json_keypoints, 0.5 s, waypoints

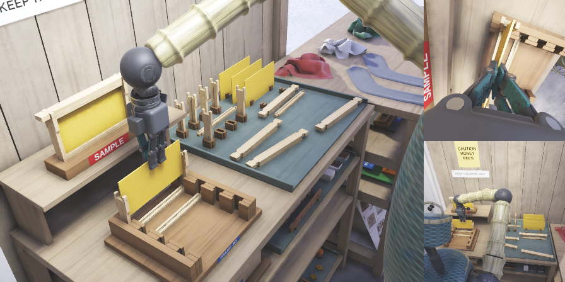R 707 155 1039, 0 0 -100, -100 0 0, 2. Base. Camera 83 707 1614, 53 -65 -55, -80 -60 -5
{"arm": {"points": [706.4, 154.2, 1158.6, 717.9, 154.8, 1038.7, 695.5, 154.7, 1038.6]}, "base": [0.0, 0.0, 0.000]}

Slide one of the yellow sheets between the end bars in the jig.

{"arm": {"points": [705.9, 154.5, 1115.4, 716.4, 155.2, 995.5, 696.4, 155.1, 995.4]}, "base": [-0.1, 0.0, 0.000]}
